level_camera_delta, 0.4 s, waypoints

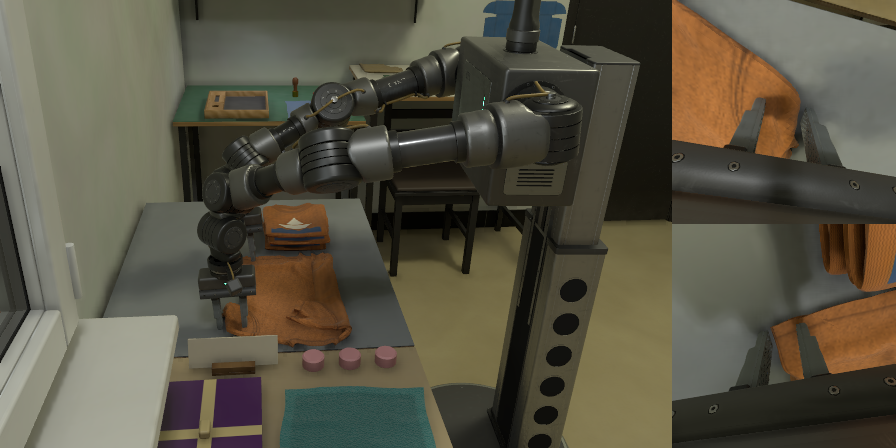R -203 756 1378, 12 99 1, 99 -12 11, 27. L -194 757 1100, 5 100 1, -99 5 -12, 39. Base. Camera 770, 1 43 90, 100 -3 0

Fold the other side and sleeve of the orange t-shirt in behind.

R504503500500499500491 L506503500499499500483 B500500500
